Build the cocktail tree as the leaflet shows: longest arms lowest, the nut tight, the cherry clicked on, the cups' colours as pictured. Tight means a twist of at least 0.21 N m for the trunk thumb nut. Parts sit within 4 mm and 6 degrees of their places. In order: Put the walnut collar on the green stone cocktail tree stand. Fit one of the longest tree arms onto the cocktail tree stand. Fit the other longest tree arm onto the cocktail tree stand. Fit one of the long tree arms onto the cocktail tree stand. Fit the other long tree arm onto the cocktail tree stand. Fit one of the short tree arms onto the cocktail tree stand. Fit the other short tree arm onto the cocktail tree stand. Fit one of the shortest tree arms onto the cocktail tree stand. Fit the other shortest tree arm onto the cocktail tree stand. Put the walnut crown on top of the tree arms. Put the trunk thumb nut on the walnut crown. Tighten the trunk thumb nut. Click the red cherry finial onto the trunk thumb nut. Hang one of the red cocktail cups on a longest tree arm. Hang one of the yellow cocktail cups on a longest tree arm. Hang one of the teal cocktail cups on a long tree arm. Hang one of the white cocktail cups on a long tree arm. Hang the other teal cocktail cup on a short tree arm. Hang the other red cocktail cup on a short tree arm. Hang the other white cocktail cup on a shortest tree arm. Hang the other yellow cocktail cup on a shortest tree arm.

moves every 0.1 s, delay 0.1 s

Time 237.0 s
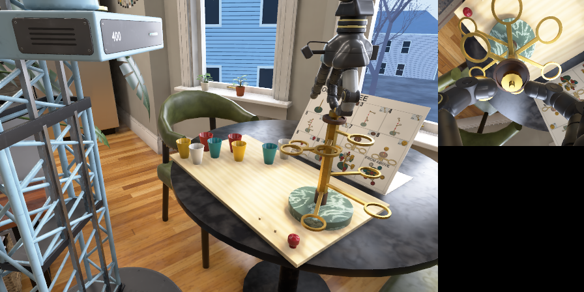C524 R574551416500600499500501600035t500470658i530622660m500528660r470616665e498466500

R499501498501458500500
R498501498501459500500r500505496e495509504
R499499498500459500500r500505496
R498499498500459500500r500505496e495510504
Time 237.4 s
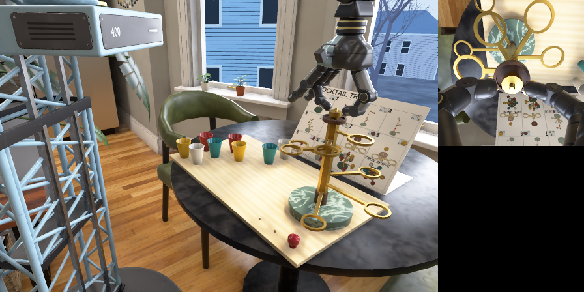C524 R573551416500600500436500577035t500470658i530622660m500528660r470620661e498467500

R499499498500459500500r500503497
R498502497500459500500e495510505
R499500498500459500500
R499501498500459500500e495509504
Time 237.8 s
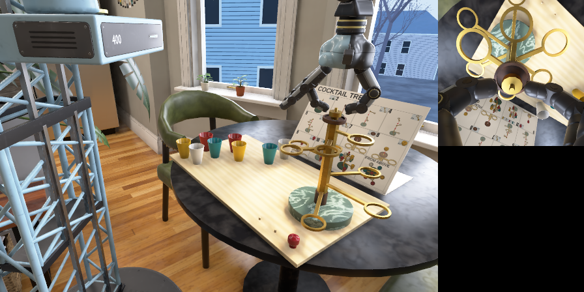C524 R574551416501600500405501532035t500470658i530622660m500528660r470624658e498467500

R499502498500459500500
R499500498500459500500e495510505
R499499498500459500500
R498501497500459500500e496511504
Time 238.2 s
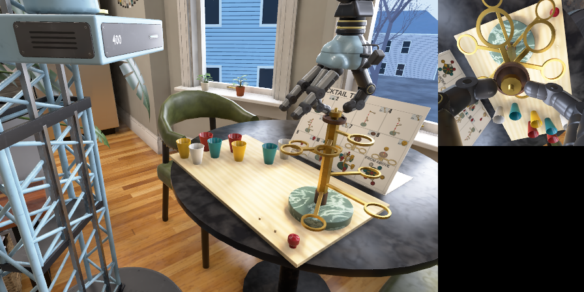C524 R574551416501600499404500471035t500470658i530622660m500528660r470624657e498468500

R499501498500459500500
R499500498500459500500
R499500498500459500500e496508503
R499500498501459501500
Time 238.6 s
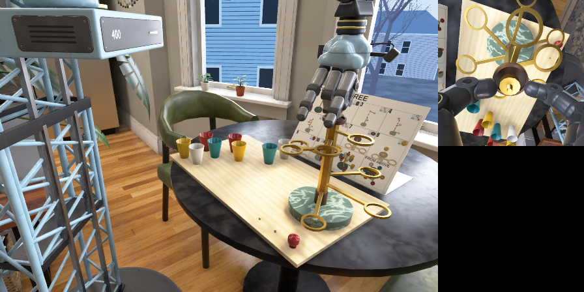C524 R574551415501600499439500421035t500470658i530622660m500528660r470624657e498468500

R499500498500459501500e496510504
R500499498500459500500
R499501498500459500500e495511505
R499501498501470500500
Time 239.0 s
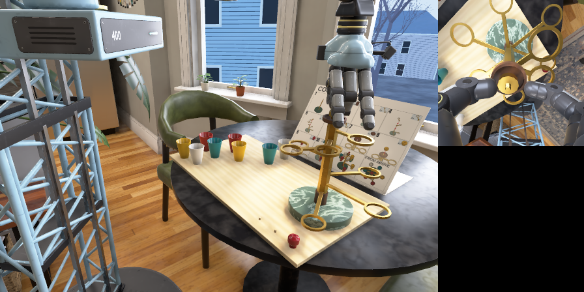C524 R574551415500600499496499400035t500470658i530622660m500528660r470624657e498469500

R499501498501486500500
hold
hold
Rt500502500i500503497m500498500
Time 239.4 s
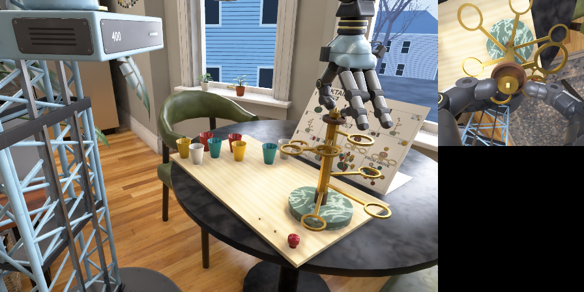C524 R574551415500600500524500403034t500470658i530622660m500528660r470624657e499469500

Rt500505500m500495500
Rm500495500
R499500498t500504500m500495500
Rt500499500m500495500
Rm500495500
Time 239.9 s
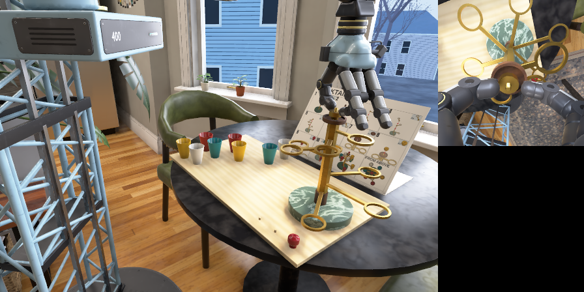C524 R574551415500600500524500403027t500473658i530621660m500523660r470624657e498469500

Rm500495500
Rm500495500
Rm500495500
Rm500498500
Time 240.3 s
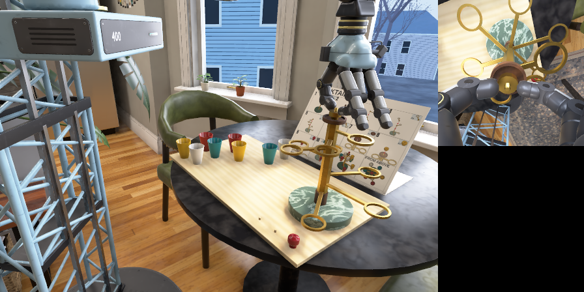C524 R574551415500600500524500403022t500472658i530621660m500517661r470624657e499469500

Rt500506498i500502498m500494496r500498502
Rt500511495i500499500m500486491r500493506
Rt500516492i500496503m500478485
Rt500517492i500494505m500476484r500492506
Rt500518492i500495504m500474484r500492506
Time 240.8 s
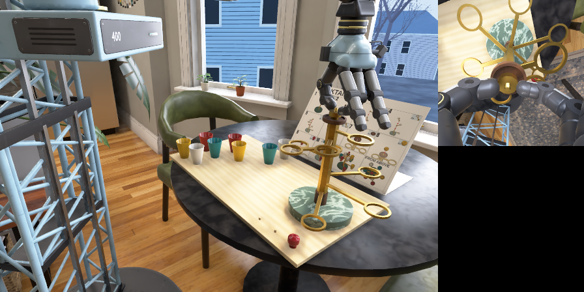C524 R574551415500600500524500403021t500473658i530616664m500517661r470619661e499469500

Ri500496503r500492506
Ri500497502r500492505
Ri500497502r500492505
Rt500517491r500492505
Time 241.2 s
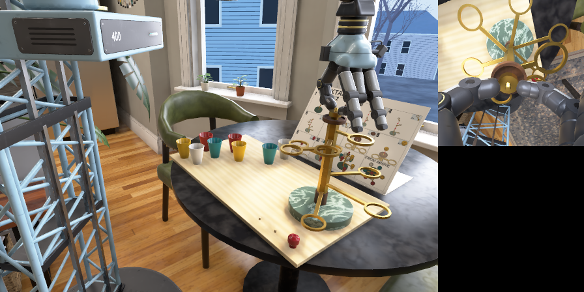C524 R574551415500600500524500403021t500473659i530609669m500518661r470609669e499469500

Ri500498501r500492505
R499501498499504500500r500492504
R499501498499519500500
R499501498500534499500i500497502r500496502e494509506
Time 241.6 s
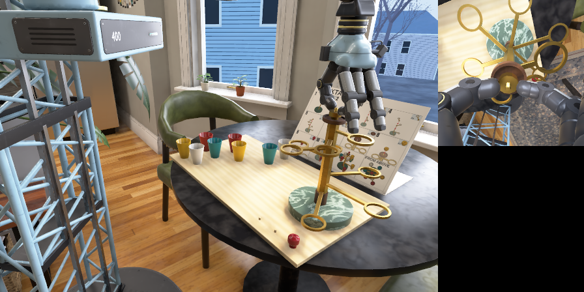C524 R574551415500600500522500402021t500473659i530607671m500517661r470601674e498469500

R499501498500541499500i500496502r500496502
R499501498500542500500e495508505
R500501498500542500500
R500501498500542500500i500497502r500499500e495508505
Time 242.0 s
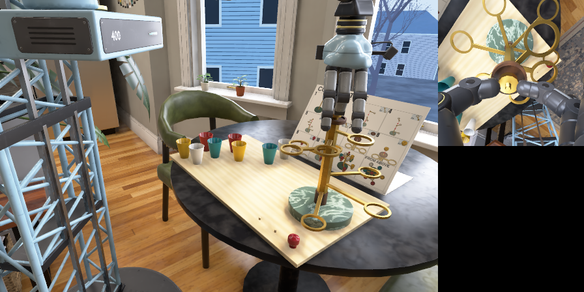C524 R573551415500600500460500408021t500474659i530603673m500518661r470595676e498468500

R500501498500542500500i500496502
R501501498500542500500
R501501498500542500500i500499500m500473483e495508505
R501502498500542500500i500499500m500474483
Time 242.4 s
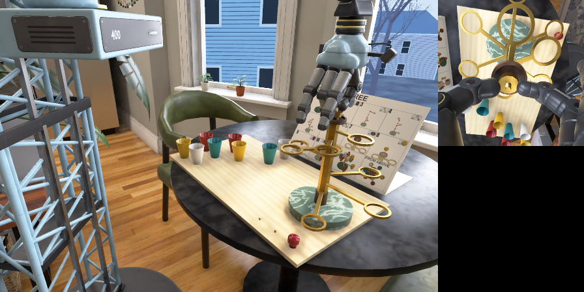C524 R573551415500600500418500443021t500474659i530599675m500518661r470594676e498467500

R501502498500541500500i500498501
R501502498500541499500e495507504
R501502497500541499500i500497501
R501502498500540500500e496510504
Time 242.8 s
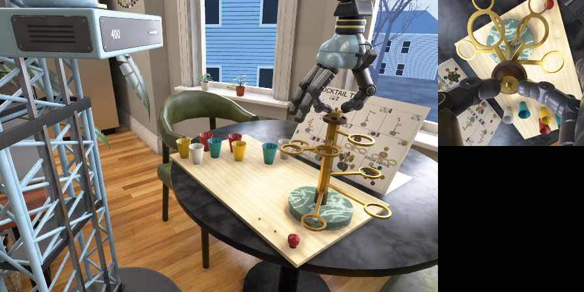C524 R573551416500600500400500501021t500474659i530598675m500518661r470594676e498467500

R502502497500540500500
R501502497500541500500e496508503
R500502497500541500500
R501502497500540500500
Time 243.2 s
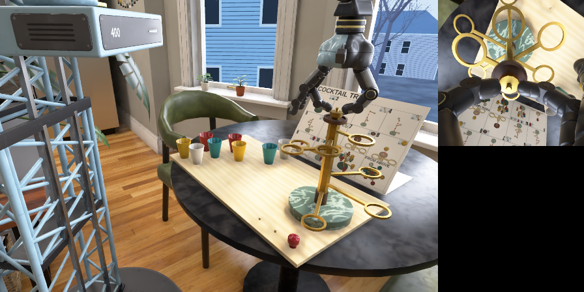C524 R573551416500600500418500557021t500475659i530595676m500519661r470595676e498467500

R502502496500540499500e496508504
R501502496500540499500e495511505
R501502496500541500500e496509504
R501502496500541500500e496510504
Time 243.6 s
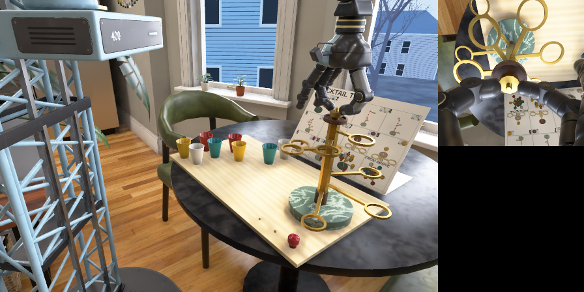C524 R573551416501600500465500594021t500475659i530595676m500519661r470595676e498467501

R501502496500542500500e496508503
R500502496500542500500e496507504
R500502496500542500500e495509504
R501502495500542500500e496508504
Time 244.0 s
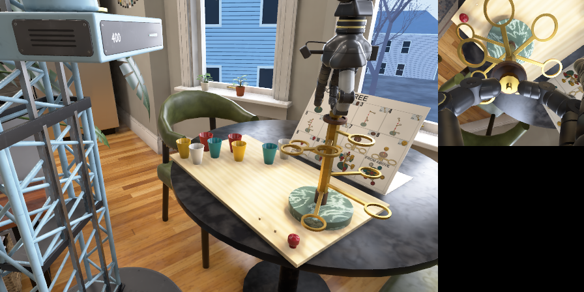C524 R574551417500600500533500594021t500475659i530595676m500519661r470595676e498466500

R500502495500542500500e496510504
R500502495500542500500e497509503
R499502495500542500500
R499502495500542500500
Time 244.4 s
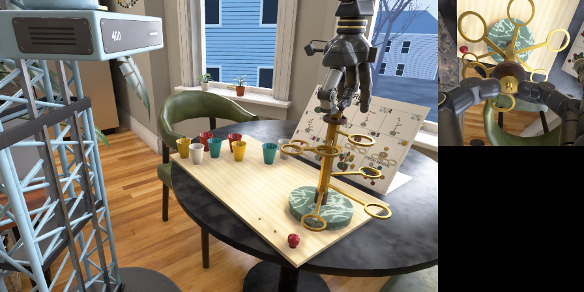C524 R574551416500600500582500557021t500475659i530595676m500519661r470595676e498466500

R499502495500542500500e496508504
R499502495500542500500e495511505
R499502495500542500500e495510505
R499501494500542500500e496509504
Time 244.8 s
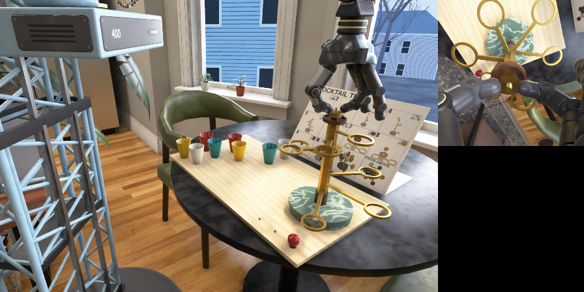C524 R574551416500600500600500506021t500475659i530595676m500519661r470595676e498466500

R499502494500542500500e496506504
R498502495500542500500e495507505
R498501495500535500500e495508505
R498501495500519500500
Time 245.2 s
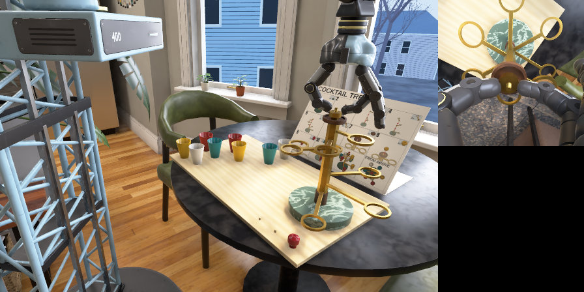C524 R574551416500600500581500441021t500474659i530595676m500518661r470595676e499466500

R498501496500506499500
hold
hold
Rt500510495m500483491
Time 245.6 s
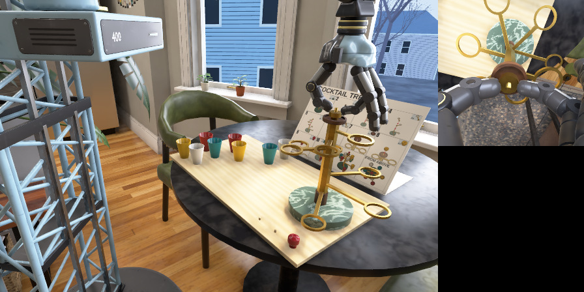C524 R574551416501600500574500433021t500474659i530595676m500518661r470595676e499466500

Rt500502499m500497499
Rt500499500m500501500
hold
Rt500499500m500502500
Rt500498500m500502500
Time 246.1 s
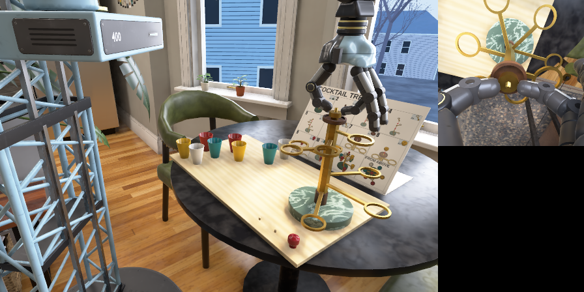C524 R574551415501600500574499433023t500473659i530595676m500519661r470595676e499466500

Rt500495500m500505500
Rt500493499i500513493m500509499r500514493
Rt500496499i500520489r500517491
Rt500500499i500520488m500505499r500517490
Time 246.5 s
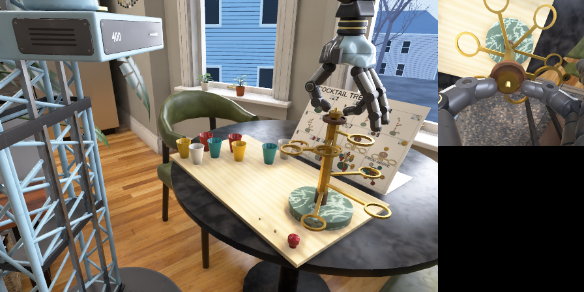C524 R574551415501600500574499433033t500468658i530601673m500525661r470601673e499466500

Rt500502500i500516489r500516489
Ri500511491r500514489
hold
Rt500501500i500504496r500506495
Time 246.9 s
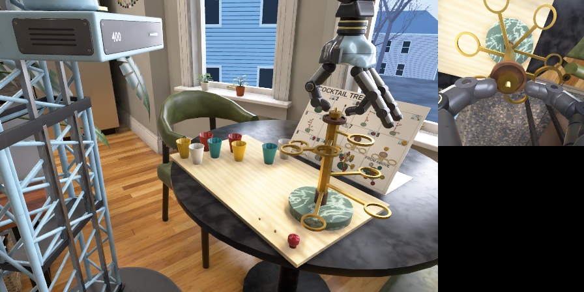C524 R574551415501600500574499433035t500469658i530621660m500528660r470620661e499466500

R499501498500494500500
R499501498500478500500
R499500499500464500500i500501499e495508504
R499500499500459500500
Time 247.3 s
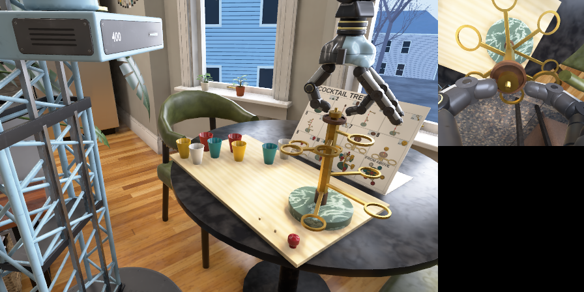C524 R574551415501600500587499450035t500470658i530624657m500528660r470625657e499465500

R499500499500459501500e495511506
R499499498500459501500
R499501498500459500500e495510505
R499502498500459500500
